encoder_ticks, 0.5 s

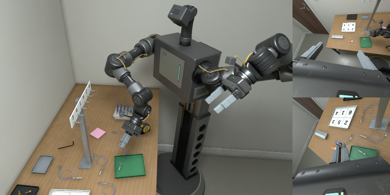R joints 91 -18 -112 92 -67 -50 26, 523 155 211, 71 27 -65, 5 -94 -33, 5. L joints 54 129 -14 128 -54 35 -87, 324 486 609, 72 -17 -67, -52 -77 -36, 110. Torso joints 835. Camera 855 890 1063, -44 -69 -57, -85 52 3
3081,1838,769,3097,1284,1481,2342,5,2664,3519,1888,3500,1438,2445,1055,110,835

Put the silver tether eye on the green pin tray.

2904,1848,843,2923,1418,1390,2254,0,2665,3519,1887,3499,1437,2447,1053,110,834
